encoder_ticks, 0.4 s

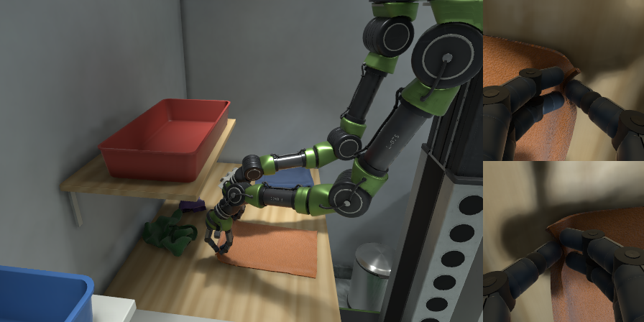R joints -12 8 74 -16 -43 -156, 573 -139 47, 2 0 -100, -100 8 -2, 0, tips 0 -10 146, 12 6 146, -12 8 147. L joints -20 15 65 -22 -43 -147, 590 64 47, 1 1 -100, 100 3 1, 0, tips 0 10 146, 12 -8 147, -12 -6 146. Torso joints 740. Base. Camera 390 936 806, 13 -89 -43, -99 -14 0
1912,2143,2885,1867,1558,279,0,0,-10,146,12,6,146,-12,8,147,1815,2215,2789,1800,1556,373,0,0,10,146,12,-8,147,-12,-6,146,740,0,0,2048

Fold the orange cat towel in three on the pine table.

1872,1990,3071,1759,1622,387,0,0,24,123,12,-20,132,-12,-18,132,1767,2058,3000,1676,1580,486,0,0,-23,124,12,19,132,-12,18,132,740,0,0,2048
